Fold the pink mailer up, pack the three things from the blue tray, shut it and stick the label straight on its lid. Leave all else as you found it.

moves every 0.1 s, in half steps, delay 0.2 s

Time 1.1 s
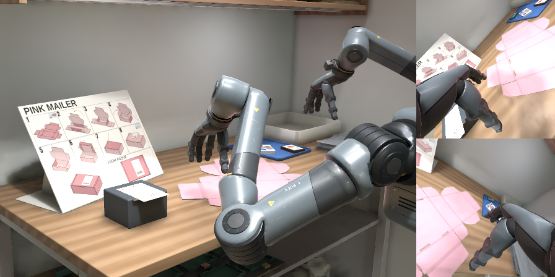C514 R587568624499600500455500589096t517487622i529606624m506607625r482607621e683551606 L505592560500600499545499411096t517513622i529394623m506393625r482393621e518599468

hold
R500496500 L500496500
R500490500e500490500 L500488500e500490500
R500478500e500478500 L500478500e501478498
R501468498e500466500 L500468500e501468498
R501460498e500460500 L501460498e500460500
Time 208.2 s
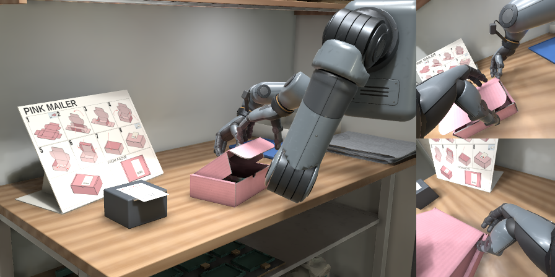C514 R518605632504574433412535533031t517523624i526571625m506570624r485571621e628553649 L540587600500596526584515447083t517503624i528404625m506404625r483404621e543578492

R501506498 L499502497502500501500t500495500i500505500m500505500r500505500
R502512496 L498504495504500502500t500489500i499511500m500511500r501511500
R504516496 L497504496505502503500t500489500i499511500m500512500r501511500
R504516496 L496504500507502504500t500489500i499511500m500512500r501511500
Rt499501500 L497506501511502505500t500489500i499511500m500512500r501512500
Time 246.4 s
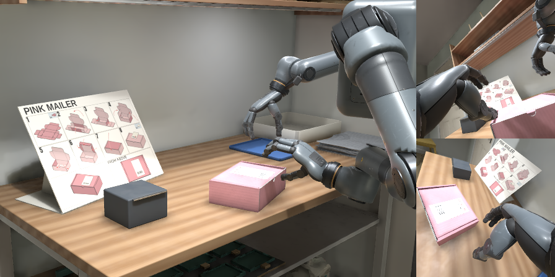C514 R545587631511598484401510494068t517504624i527588625m506589625r484588621e650516658 L547592560431543559545588488062t517493624i527415625m506414624r484414621e589562443

hold
hold
hold
hold
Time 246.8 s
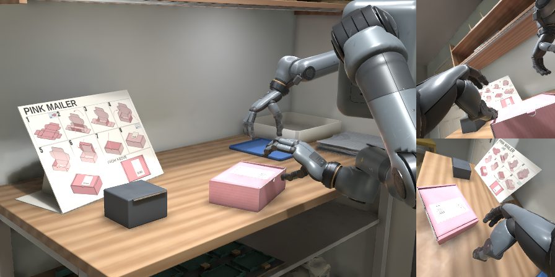C514 R545587631511598484401511494068t517504624i527588625m506589625r484588621e650516658 L547592560431543559545588488062t517493624i527415625m506414624r484414621e589562443

hold
hold
hold
hold
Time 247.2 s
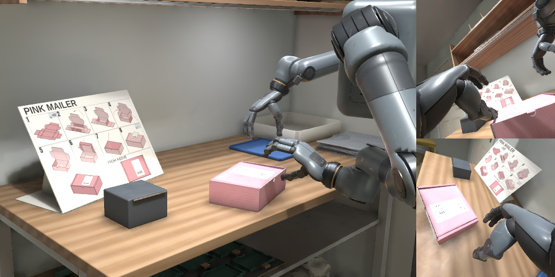C514 R545587631512598484401511494068t517504624i527588625m506589625r484588621e650517658 L547592560431543559545588488062t517493624i527415625m506414624r484414621e589562443

done
